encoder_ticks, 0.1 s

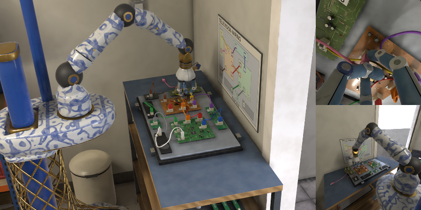R joints -17 48 -9 84 15 50 88, 581 117 61, -3 7 -100, 5 -100 -7, 11, tips 0 18 122, 11 0 147, -11 -1 147. Torso joints 591. Base. Camera 104 -1693 1053, 16 86 -49, 97 -22 -6
1855,2595,1940,3008,2214,2613,3053,11,0,18,122,11,0,147,-11,-1,147,591,0,0,2048

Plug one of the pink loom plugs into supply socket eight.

1858,2618,1943,2980,2208,2637,3044,0,0,17,122,-1,0,142,1,-1,143,590,0,0,2048
